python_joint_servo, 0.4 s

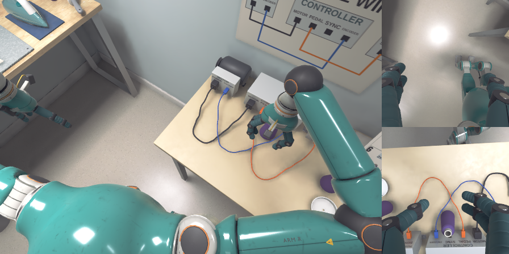R joints 127 103 -73 108 120 -110 -28, 402 -365 210, -17 6 -98, 38 93 -1, 54, tips 0 -36 145, 12 35 146, -12 35 146. L joints 38 109 37 126 -48 112 -31, 304 318 247, 0 0 -100, 0 -100 0, 126, tips 0 75 145, 12 -74 147, -12 -74 147. Torso joints 339. Base. Camera 127 -234 807, 40 15 -90, 24 -97 -6
right.servo_j([2.212, 1.795, -1.280, 1.880, 2.101, -1.916, -0.497])
right.gripper.move(0.054)
right.move_thumb(0.000, -0.036, 0.145)
right.move_index(0.012, 0.035, 0.146)
right.move_middle(-0.012, 0.035, 0.146)
left.servo_j([0.666, 1.906, 0.640, 2.191, -0.845, 1.947, -0.538])
left.gripper.move(0.126)
left.move_thumb(0.000, 0.075, 0.145)
left.move_index(0.012, -0.074, 0.147)
left.move_middle(-0.012, -0.074, 0.147)
torso.move(0.339)
base.move(0.000, 0.000, 0.000)

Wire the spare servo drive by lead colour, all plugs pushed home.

finish()
